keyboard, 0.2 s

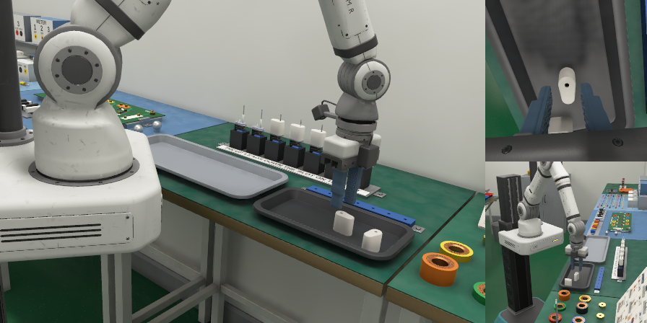R 210 345 801, -1 100 0, 75 1 66, 31. Base. Camera 1212, 2 33 94, 100 -7 0

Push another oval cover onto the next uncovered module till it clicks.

-
